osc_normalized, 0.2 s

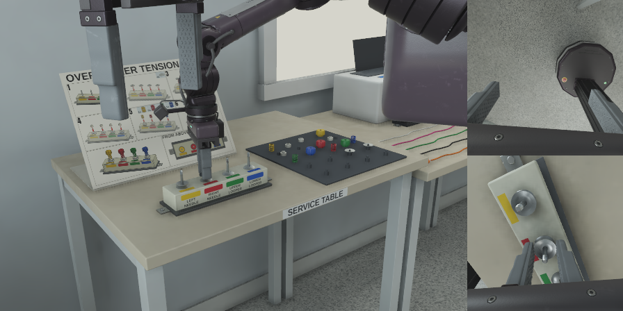R 530 -103 917, 0 0 -100, 67 -74 0, 26. L 286 394 1220, 0 0 -100, 0 -100 0, 110. Base. Camera 37 742 1308, 42 -84 -34, -90 -43 -3

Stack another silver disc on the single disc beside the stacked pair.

[0.000, -0.001, -0.030, 0.000, 0.000, 0.000, 0.99, 0.000, 0.000, 0.000, 0.000, 0.000, 0.000, -1.00, 0.000, 0.000, 0.000]
